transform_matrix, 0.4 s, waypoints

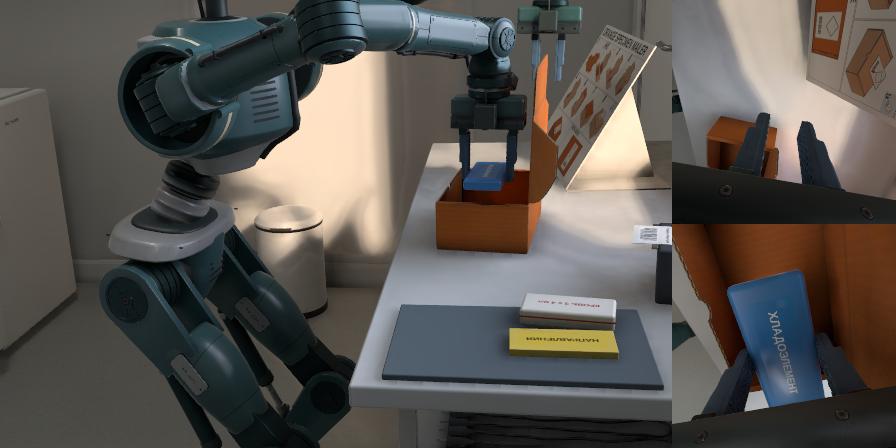R 500 -61 942, -1 -1 -100, 100 0 -1, 58. L 563 249 1049, -2 -11 -99, 100 -1 -2, 28. Base. Camera 693 -1413 1296, -30 90 -30, 95 30 -5
right matrix: -0.001 1.000 -0.015 0.500 1.000 0.001 -0.014 -0.061 -0.014 -0.015 -1.000 0.942; gripper: 0.058
left matrix: 0.003 1.000 -0.024 0.563 0.994 -0.006 -0.113 0.249 -0.113 -0.024 -0.993 1.049; gripper: 0.028
base: 0.000 0.000 0.000

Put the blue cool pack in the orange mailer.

right matrix: -0.002 1.000 -0.011 0.501 1.000 0.002 -0.011 -0.016 -0.011 -0.011 -1.000 0.928; gripper: 0.055
left matrix: 0.003 1.000 -0.024 0.563 0.994 -0.006 -0.114 0.249 -0.114 -0.024 -0.993 1.049
